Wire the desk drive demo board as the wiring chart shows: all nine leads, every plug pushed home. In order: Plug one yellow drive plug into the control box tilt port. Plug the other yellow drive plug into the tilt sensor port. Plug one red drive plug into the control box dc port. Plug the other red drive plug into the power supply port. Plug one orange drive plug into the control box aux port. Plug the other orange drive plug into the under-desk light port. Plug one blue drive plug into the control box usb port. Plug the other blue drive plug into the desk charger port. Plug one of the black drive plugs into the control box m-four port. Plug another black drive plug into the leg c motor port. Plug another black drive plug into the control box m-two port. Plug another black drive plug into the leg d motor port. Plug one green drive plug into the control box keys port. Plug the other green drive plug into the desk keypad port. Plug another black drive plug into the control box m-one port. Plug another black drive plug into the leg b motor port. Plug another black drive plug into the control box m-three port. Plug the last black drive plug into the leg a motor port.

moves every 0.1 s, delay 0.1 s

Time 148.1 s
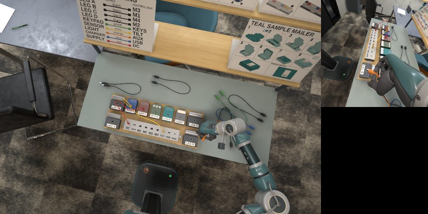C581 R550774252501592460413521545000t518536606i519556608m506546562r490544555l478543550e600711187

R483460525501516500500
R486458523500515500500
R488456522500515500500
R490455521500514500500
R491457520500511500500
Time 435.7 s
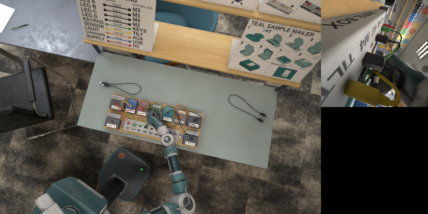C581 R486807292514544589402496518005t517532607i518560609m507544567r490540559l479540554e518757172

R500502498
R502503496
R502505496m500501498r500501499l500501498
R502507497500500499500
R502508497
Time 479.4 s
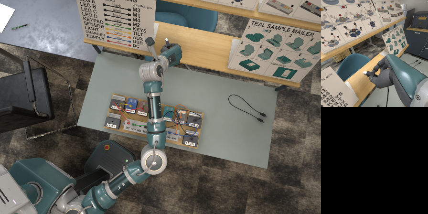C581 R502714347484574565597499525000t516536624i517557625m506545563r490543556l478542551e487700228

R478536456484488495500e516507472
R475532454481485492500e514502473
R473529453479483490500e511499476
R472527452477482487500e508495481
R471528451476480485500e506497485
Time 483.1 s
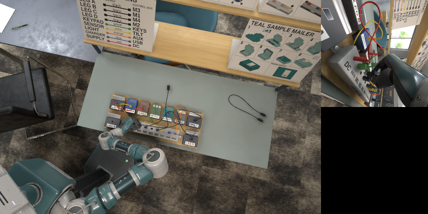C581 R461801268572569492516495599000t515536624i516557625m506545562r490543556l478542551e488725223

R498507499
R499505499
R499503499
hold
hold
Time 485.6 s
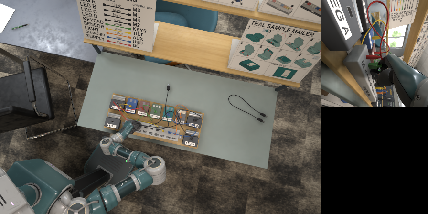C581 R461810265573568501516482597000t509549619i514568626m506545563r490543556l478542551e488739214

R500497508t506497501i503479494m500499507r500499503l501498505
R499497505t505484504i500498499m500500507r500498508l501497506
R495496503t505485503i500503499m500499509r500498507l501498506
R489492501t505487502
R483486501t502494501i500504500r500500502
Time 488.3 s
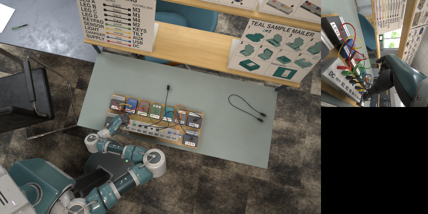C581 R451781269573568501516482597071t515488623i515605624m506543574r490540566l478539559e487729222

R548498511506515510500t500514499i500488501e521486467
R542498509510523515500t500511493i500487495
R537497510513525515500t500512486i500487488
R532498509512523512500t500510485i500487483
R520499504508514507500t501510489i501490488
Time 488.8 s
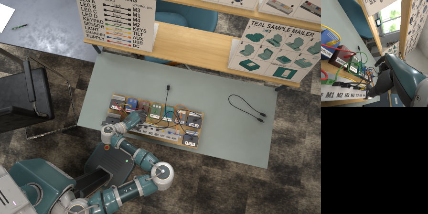C581 R471781274558581491547476585039t516510617i515585620m506543574r490540566l478539559e495726208

R507499501t501512495i501490495
Rt500505500i500500499
Rt501509497i502490496m500500498r500500498l500501498
Rt500500499i500495499m500501500r500499500l501500500
Ri500496501m500500501r500500501
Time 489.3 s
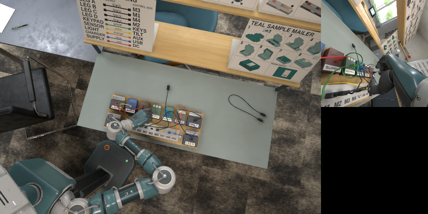C581 R477781275551585490559474577021t516522607i516574608m506543574r490540566l478539559e496726205

Rt500500501r500500501l500500501
Rt500507498i501493497m500500499r500501499l500500499 B499499504
Rt500501500i500499500m500501500r500500499l500500501 B497495516
Ri499502501m500500501l500500501 B494489534
Rt500497501m500500501r500500501 B492483551
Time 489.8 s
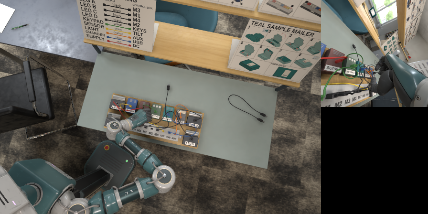C581 R476781276552585491557474578011t517528605i518564606m506544573r490540565l479539559e496726206

Ri500502500 B490479562
B490478567
B490478568
B491480562
B492483552
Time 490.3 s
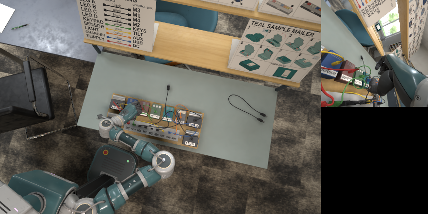C581 R463781285552585501541473587016t517525606i517569608m506544574r490540566l478539560e496726223

B494488536
B497494518
hold
hold
hold
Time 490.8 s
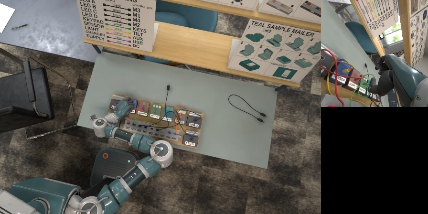C581 R453781291552585508529474592016t517525606i517569607m506544574r490540566l478539560e494726232

hold
hold
R517499511500507505500
R535499524501515510500
R548498531502522515500
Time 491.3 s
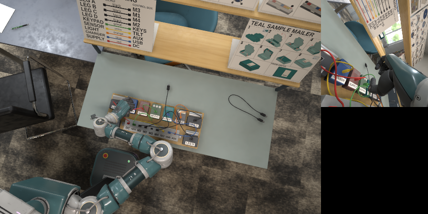C581 R455781292550586507532474591016t517525606i517569607m506544574r490540566l478539560e495726231

R550498531504525517500e508494491
R548497530507527518500
R544497527509528517500
R542499524510529516500
R541499524512529515500
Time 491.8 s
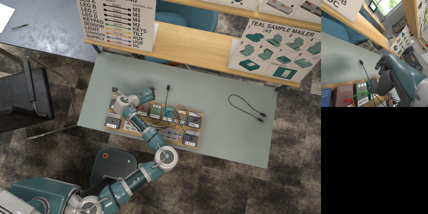C581 R477781307526597498571483569016t517525606i517569607m506544574r490540566l478539560e498725226

R541502524514528514500
R540508523516528512500e495506504
R536522520517528510500
R530536517517527508500
R518551510515523505500
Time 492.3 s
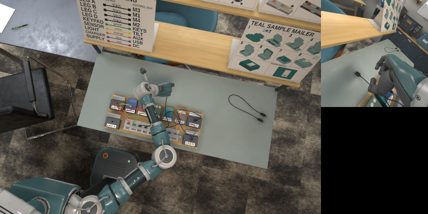C581 R498783320502599515598495521016t517525606i517569607m506544574r490540566l478539560e496729228

R507556503512517502500
R499552499507509501500e482524506
R498541498e486515506
R498523498e491509505
R498509498500500499500
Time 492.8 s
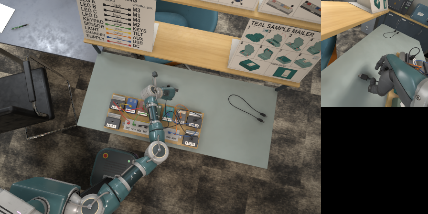C581 R506810325502594534599502490016t517525606i517569607m506544574r490540566l478539560e487741232

hold
hold
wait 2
R499498500
hold
hold
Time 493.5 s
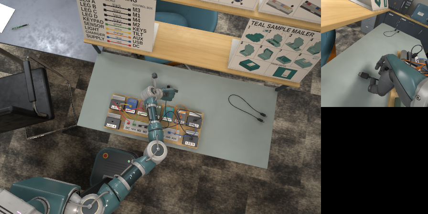C581 R506813325502594534599501489016t517525606i517569607m506544574r490540566l478539560e486742232

hold
R498510508496500498500
R498521516493501497500
R496526514
R497523505
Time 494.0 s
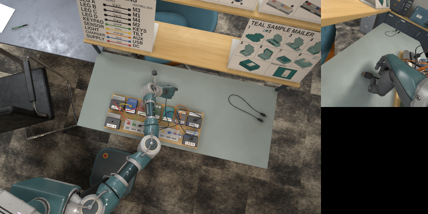C581 R506819329504596528599499489016t517525606i517569607m506544574r490540566l478539560e479743238

R500516498500500499500
R500508497
hold
hold
R498499499
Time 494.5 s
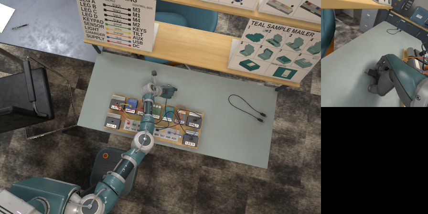C581 R506825329505596527599498489016t517525606i517569607m506544574r490540566l478539560e471746242

hold
R499499498501500500500
R499501498506501501500
R500503497510502503500
R500503496508502503500
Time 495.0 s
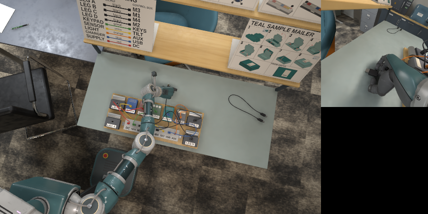C581 R506825330505595530599499488016t517525606i517569607m506544574r490540566l478539560e472747241

hold
hold
hold
hold
hold
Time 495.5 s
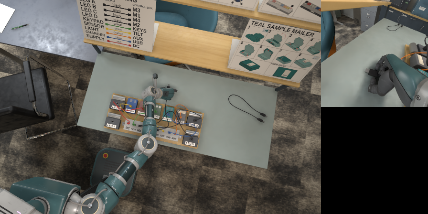C581 R506826329503593537599502487016t517525606i517569607m506544574r490540566l478539560e475748238

R500499498
hold
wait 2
Rt501505500i500495500
hold
Ri501495500
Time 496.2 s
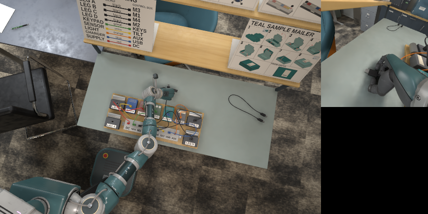C581 R506826329503593537599502487015t517526606i517568608m506544574r490540566l478539560e475748238

Rt500502500i500495500
Ri501495500
Rt500502500i501495500
Rt500503498i501496498r500500499l500500499
Rt501513494i502487493m500500497r500500497l501500497
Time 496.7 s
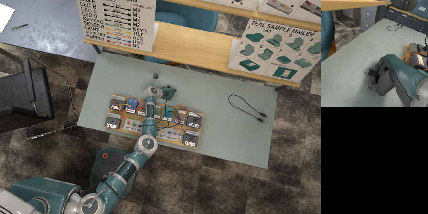C581 R506826329503593537599502487007t517530607i518560608m506544574r490540566l478539560e475748238

Rt503522488i504479486
Rt503524486i505477484m500500497r500500497l501501497
R499497499t503525485m500500497r500500497l501500497
R499494499i505476483m500500497r500500497l500500498
R499489499m500500497r500500497l500500498
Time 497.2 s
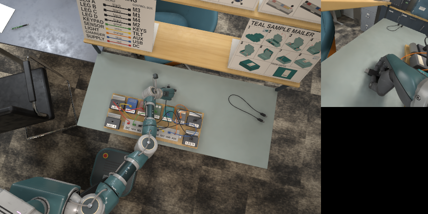C581 R506826329503593537599502487005t518532607i519560609m506544570r490540562l479540556e475748238

R499483498t503525484i505475482m500500497r500500497l500500498
R499483499
Rm500500497r500501498l500501498
hold
R498499499m500500497r500501498
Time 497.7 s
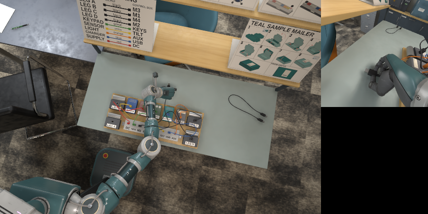C581 R506820329503593537599502487005t519532607i518560609m506544566r490540558l479540553e479746237

hold
Rm500501498r499501499l500501499
hold
R499488499
R499468499r500502499e515485497
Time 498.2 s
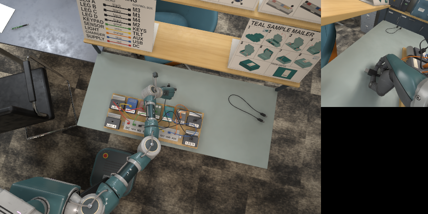C581 R506820329503593537599502487005t519532607i518560609m506545562r490542556l478541551e479746236

R499449500498495500500e523476494
R500441500494487500500e525472492
R499442500490479500500e523471492
R499448501487473499500e518473496
R495456502485470497500e512475498
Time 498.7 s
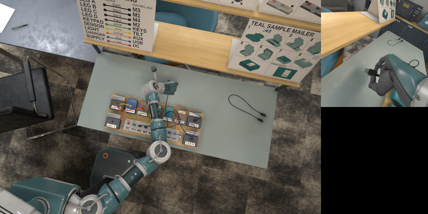C581 R506794329496596527600502508005t519532607i518560609m506545562r490543556l478542551e490734232

R490461502485469496500e508477501
R483466501486469494500e505480502
R479472500487469493500e503483502
R473479499488469492500
R470484499489469490500
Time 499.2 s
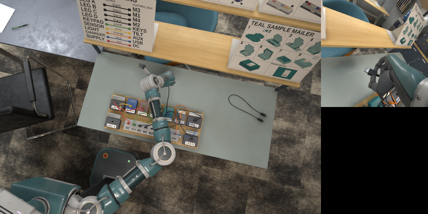C581 R499777329499600500581501559005t519532607i518560609m506545562r490543556l478542551e495723232

R468489498490469489500
R468493498491469488500
R467496497492469487500
R467498497494470486500e499494503
R467498496496470486500
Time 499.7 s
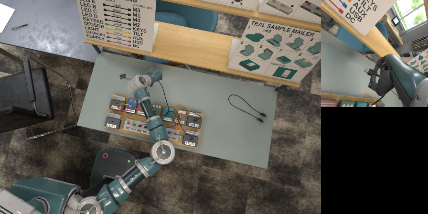C581 R485773328522597489542501591005t519532607i518560609m506545562r490543556l478542551e495719233

R468498496497469486500
R469498495499469485500
R469498495501470485500
R468499494503470486500
R468499494504469486500e505497494
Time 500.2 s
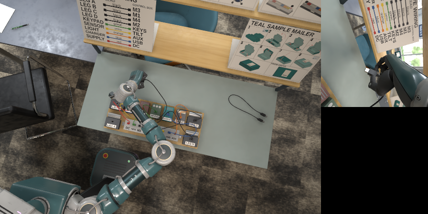C581 R469772327551585508483501599005t519532607i518560609m506545562r490543556l478542551e496717233

R468499493505469486500e506496493
R468499493507469487500e506498492
R468500492508470488500
R468502492510470489500
R467505491511469490500
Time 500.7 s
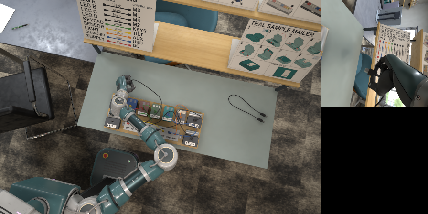C581 R452771325555568548433501575005t519532607i518560609m506545562r490543556l478542551e498716229

R466509489512469492500
R466514486513469493500
R467523483514469494500
R470534479512474496500
R476546477508483498500
